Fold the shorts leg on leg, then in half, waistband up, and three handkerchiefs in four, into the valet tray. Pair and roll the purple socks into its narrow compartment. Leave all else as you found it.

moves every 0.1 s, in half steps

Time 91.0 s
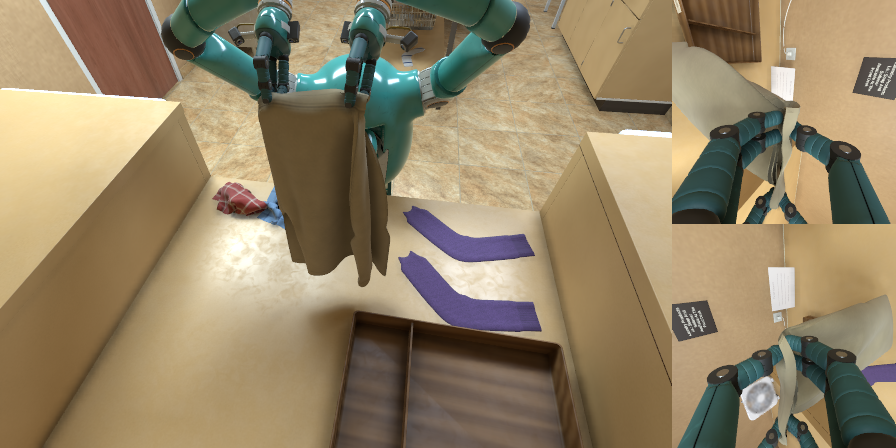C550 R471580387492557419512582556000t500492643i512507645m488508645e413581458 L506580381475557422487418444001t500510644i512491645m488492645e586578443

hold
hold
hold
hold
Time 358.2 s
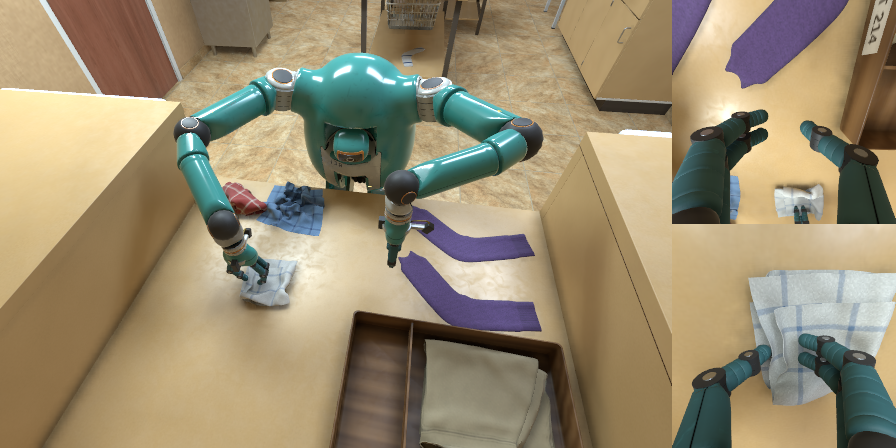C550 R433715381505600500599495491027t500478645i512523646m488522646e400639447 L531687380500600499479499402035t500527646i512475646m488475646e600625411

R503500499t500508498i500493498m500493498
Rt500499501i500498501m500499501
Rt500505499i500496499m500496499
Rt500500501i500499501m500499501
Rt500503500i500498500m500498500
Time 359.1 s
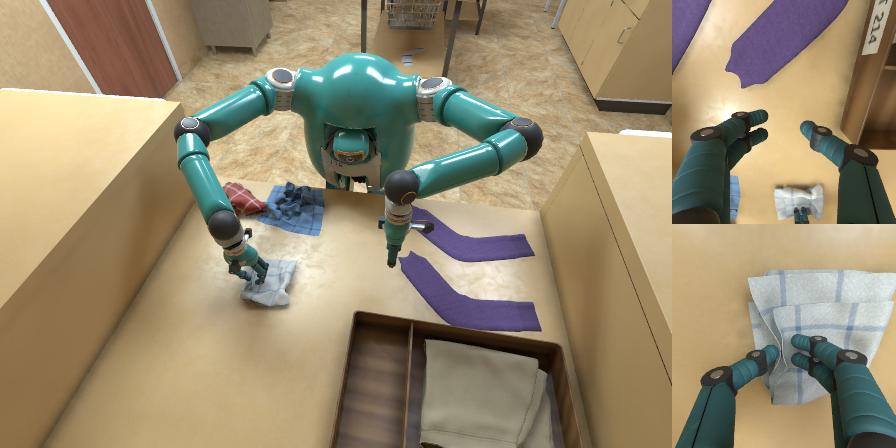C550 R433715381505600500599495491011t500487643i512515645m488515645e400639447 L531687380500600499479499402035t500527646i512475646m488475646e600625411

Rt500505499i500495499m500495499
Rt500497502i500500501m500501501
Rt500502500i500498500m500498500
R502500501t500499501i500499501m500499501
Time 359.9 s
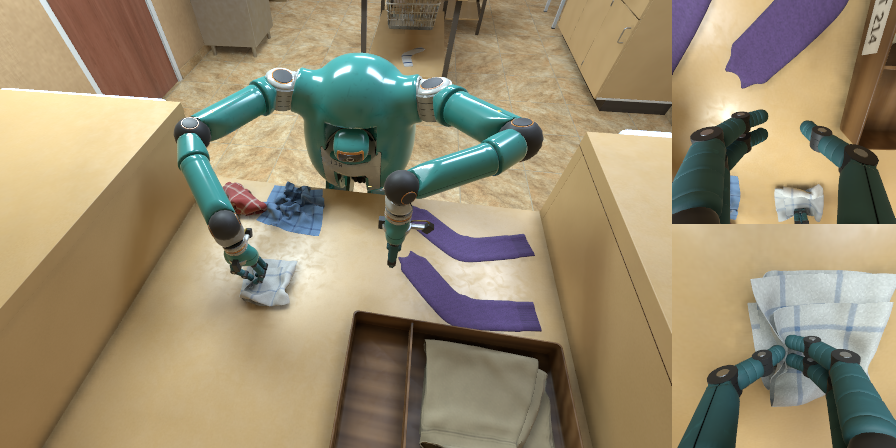C550 R433715381505600500599495491000t500493642i512509644m488509645e400639447 L531687380500600499479499402035t500527646i512475646m488475646e600625411

Rt500508497i500493498m500492498
Rt500518490i500485493m500485493
Rt500516492i500487494m500487494
Rt500512494i500491496m500490495
Rt500512494i500491496m500489495
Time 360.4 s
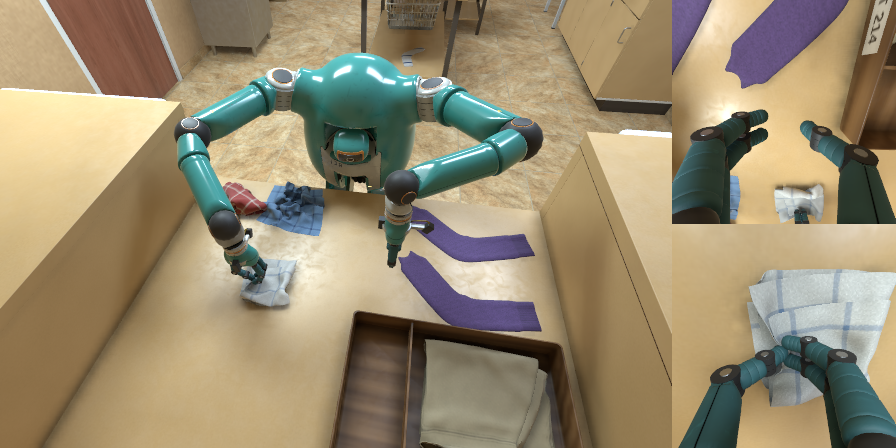C550 R434715381505600500599495491000t500496642i512505644m488506645e400639447 L531687380500600499479499402035t500527646i512475646m488475646e600625411

Rt500513493i500490496m500488495
Rt500514492i500489495
Rm500487494
Ri500489495
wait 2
Rm500487494
hold
Rt500515492
Ri500489495
R503496499
R511484501501500503500m500486494
R518470500502500505500
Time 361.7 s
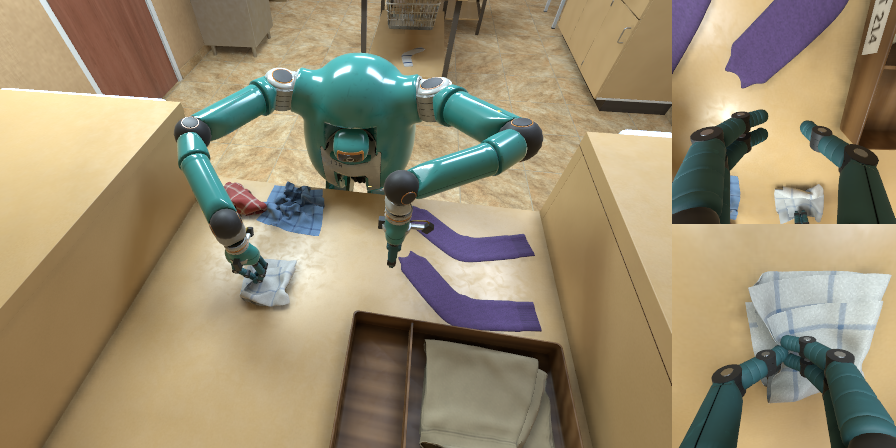C550 R435713381504600500600496491000t500496642i512505644m488506645e400638446 L531687380500600499479499402035t500527646i512475646m488475646e600625411

R523462498501500507500
R526462497501500507500i500488494m500486493 L502500501
R530460499t500515491 L510500503
R532458498 L517498506
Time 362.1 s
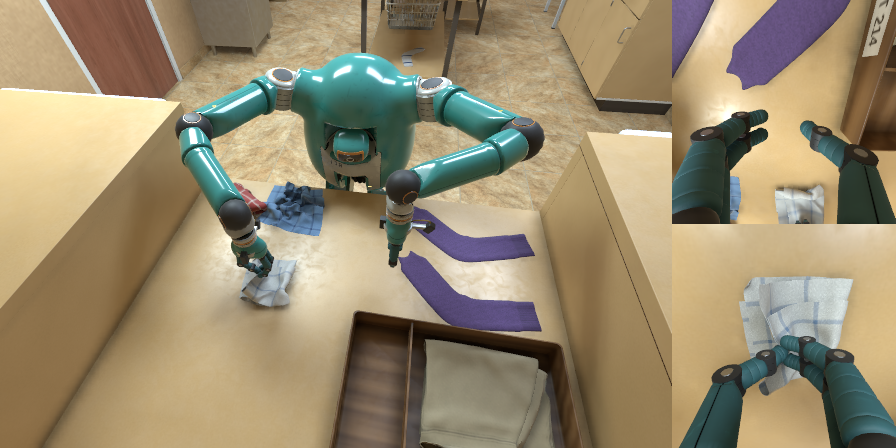C550 R441704380500600500600500491000t500496642i512504644m488506645e404634444 L532687380500600499479499402035t500527646i512475646m488475646e600625411

R533454497 L528496512
R536452496 L537494516
R540452496 L543494517
R542456497 L546494516
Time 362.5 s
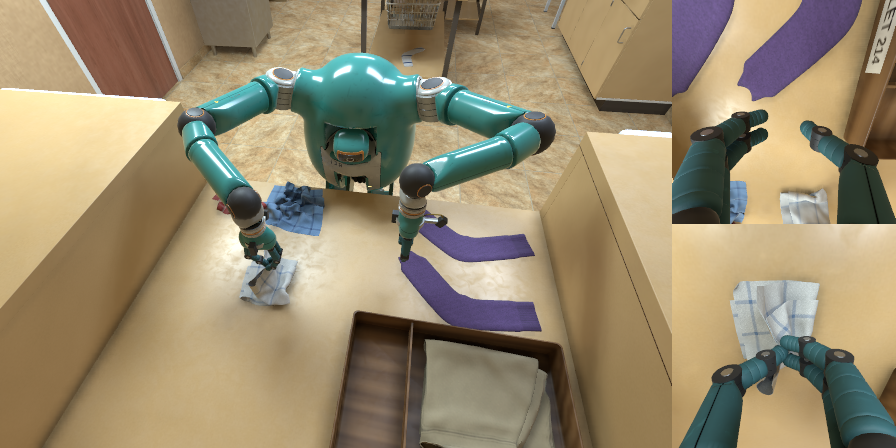C550 R449694379500600500600500491000t500496642i512504644m488506645e408630442 L540686383500600499479499402035t500527646i512475646m488475646e607624415

R542462497e525476486 L544494515
R545468496e527478487 L537494515
R545478496e531486484 L528496512
R547486495 L515494505
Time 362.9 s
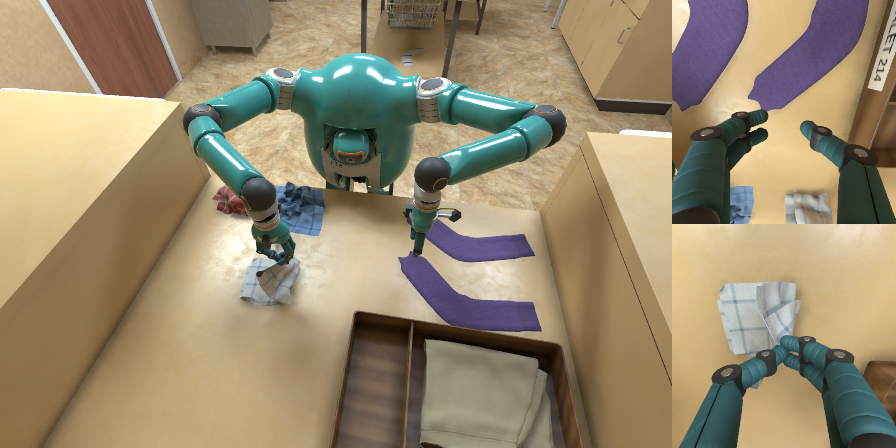C550 R458688378500600500600500491000t500496642i512504644m488506645e413625439 L547685386500600499479499402035t500527646i512475646m488475646e615623420

R547504497499500497500 L505500503503500499500
R549516496500500496500 L502502501
R551526497499500493500
R554530496499500493500
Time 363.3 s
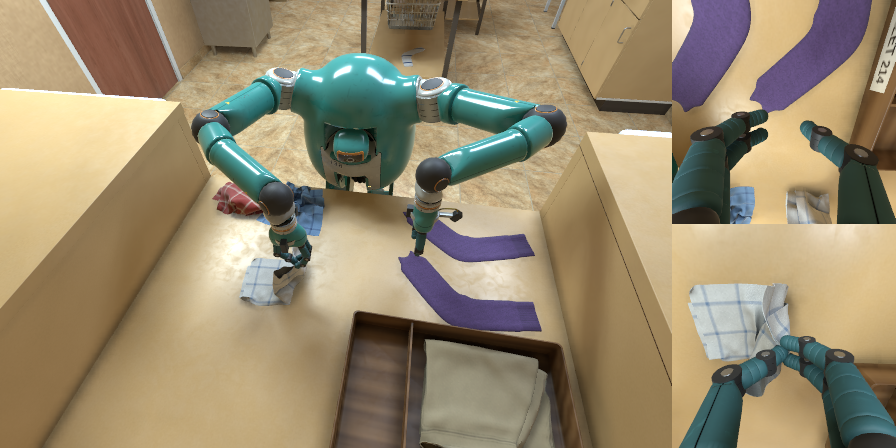C550 R469692378504600500600496491000t500496642i512504644m488506645e419628436 L548685386500600500479500402035t500527646i512475646m488475646e615623420

R551534497499500493500
R549534496
R547534497500500496500
R547530497e531512487
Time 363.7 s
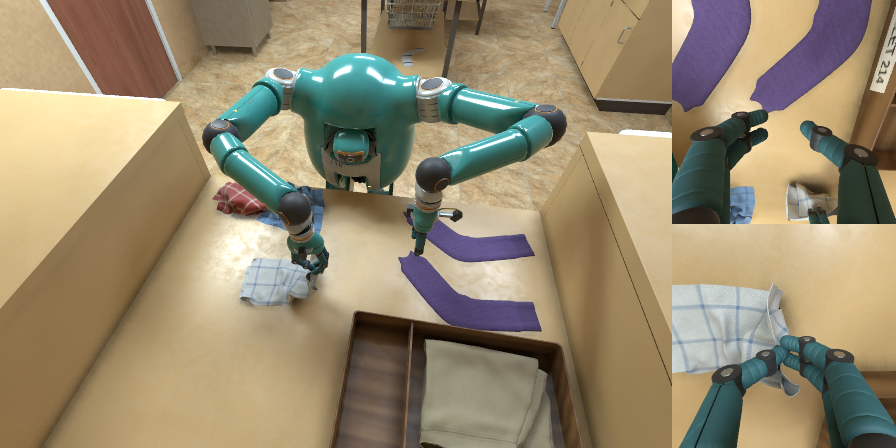C550 R480699377507600500599493491000t500496642i512504644m488506645e425633432 L548685386500600500479500402035t500527646i512475646m488475646e615623420

R545530496499500497500
R545528496499500497500
R542530497499500497500
R539530498
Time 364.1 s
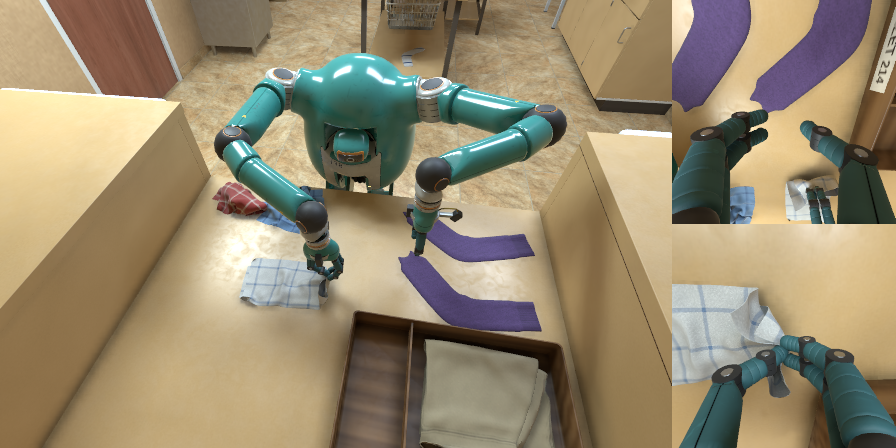C550 R488705376509600500599491491000t500496642i512504644m488506645e432636430 L548685386500600500479500402035t500527646i512475646m488475646e615623420

R537530498499500497500
R537530498
R535528498499500497500
R529524497
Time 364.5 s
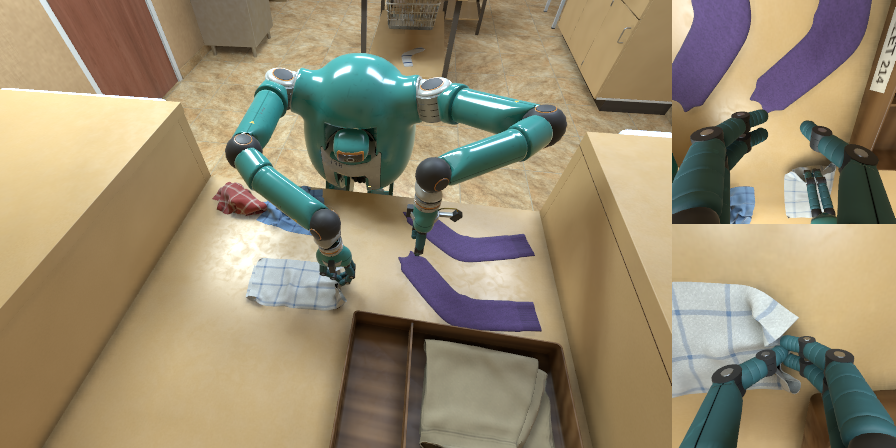C550 R497712376511599499599489491000t500496642i512504644m488506645e438640428 L548685386500600500479500402035t500527646i512475646m488475646e615623420

R516514499
hold
R500500500
hold
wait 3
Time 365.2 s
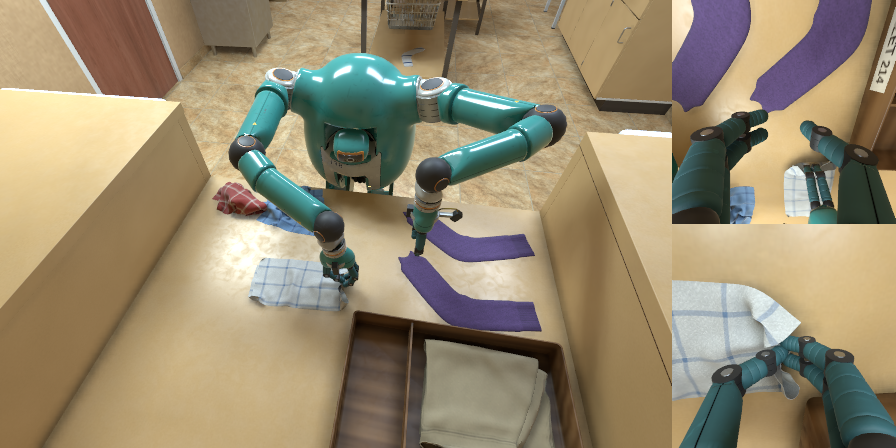C550 R498713376511599499599489491000t500496642i512504644m488506645e440642428 L548685386500600500479500402035t500527646i512475646m488475646e615623420

R505504498t500515492i500489495
R513508497t500508495i500494497m500492496
R521506497t500492501i500509501m500507500
R526502497t500490503i500509502m500507501
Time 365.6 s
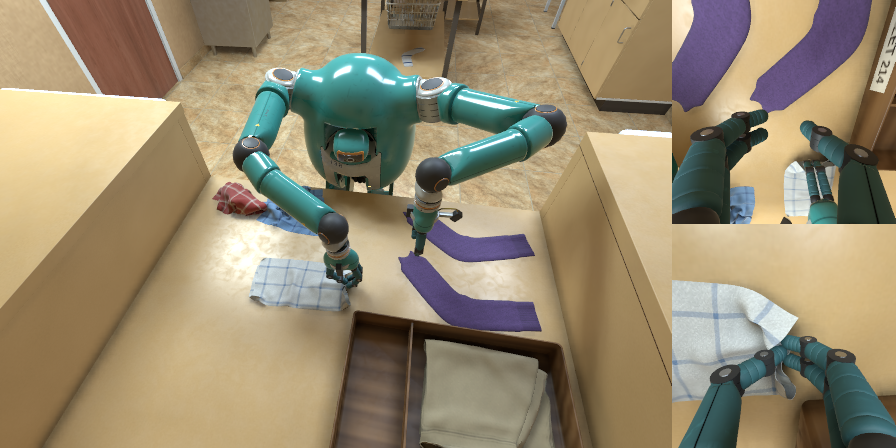C550 R502714375511599499599489491000t500493642i512507644m488508645e442643427 L548685386500600500479500402035t500527646i512475646m488475646e615623420

R530498497t500480504i500518503m500517502
R530496497t500490503i500508502m500508502
R526494497t500488501i500512501m500512501e529492497
R521492499499498502500i500507500
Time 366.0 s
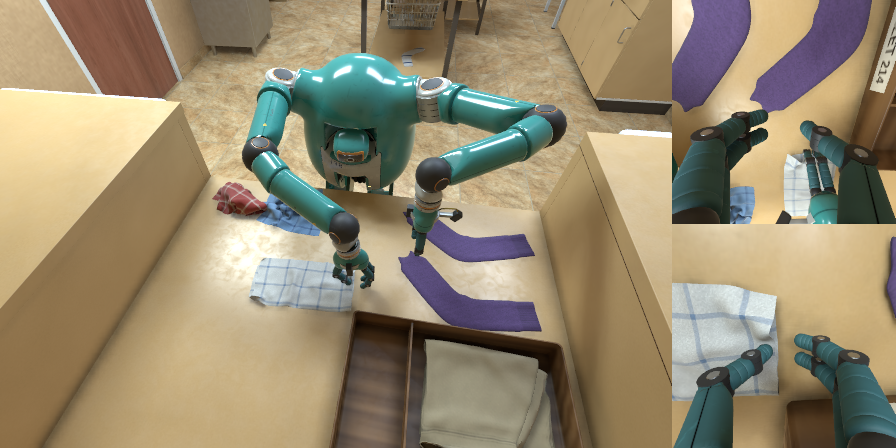C550 R507713375511599499599489491023t500479646i512519647m488519647e448643427 L548685386500600500479500402035t500527646i512475646m488475646e615623420

R510488498500494504500
R504486502501492507500
R499480502501490507500
R496476503499490506500
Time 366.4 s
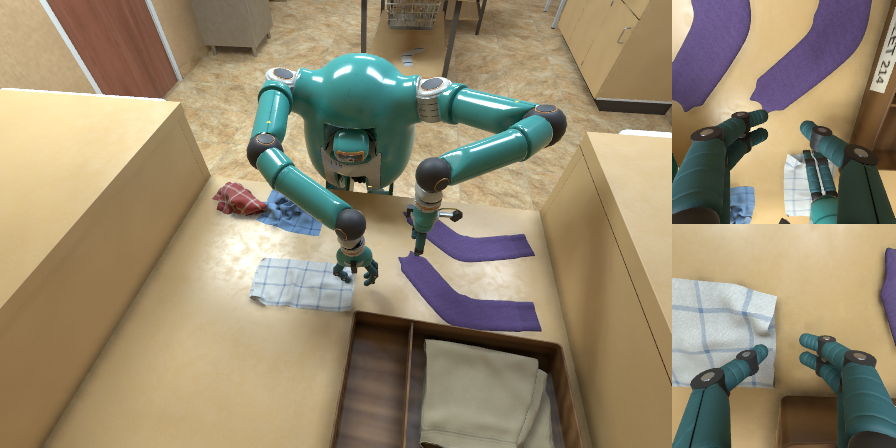C550 R508709375506600500600494498034t500474646i512525647m488525647e452640427 L548685386500600500479500402035t500527646i512475646m488475646e615623420

R494472504499490506500
R489470504501492507500
R487470503501492507500
R486472502500492504500
